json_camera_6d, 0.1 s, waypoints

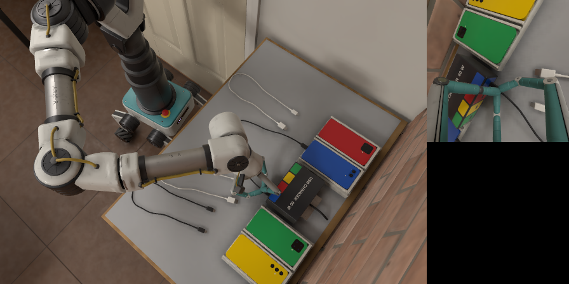R 153 153 952, 42 60 68, -64 -34 69, 0, tips 0 -1 163, 8 2 166, -8 2 166. Camera 955, -6 -36 -93
{"arm": {"position": [0.153, 0.153, 0.952], "rotation": [-0.648, 0.722, -0.241, -0.638, -0.342, 0.690], "gripper": 0.000, "thumb": [0.000, -0.001, 0.163], "index": [0.008, 0.002, 0.166], "middle": [-0.008, 0.002, 0.166]}}

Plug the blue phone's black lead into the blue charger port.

{"arm": {"position": [0.153, 0.153, 0.952], "rotation": [-0.648, 0.723, -0.240, -0.638, -0.343, 0.689], "gripper": 0.000, "thumb": [0.000, -0.003, 0.163], "index": [0.000, 0.000, 0.162], "middle": [-0.001, 0.000, 0.162]}}
